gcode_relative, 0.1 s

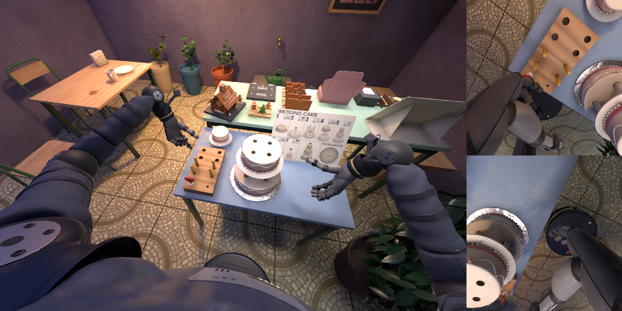R 466 -184 304, 17 86 -48, -18 -45 -88, 96, tips 15 -28 114, 21 121 114, 4 122 116, -13 122 112, -29 118 91. L 534 290 294, -23 -84 -49, -9 -48 87, 62, tips 15 5 124, 15 -98 125, 6 -44 74, -10 -40 66, -21 -39 59. Base. Head 13 52. Camera 124 16 785, 60 14 -78, 22 -97 0

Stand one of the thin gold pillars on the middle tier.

T2 G91 G1 X-0.7 Y5.7 Z-11.6 A0.6 B-3.6 C-0.6 S43.2
T2 M100 (thumb) 0.1 -1.7 -0.1
T2 M100 (index) 0.0 2.9 0.0
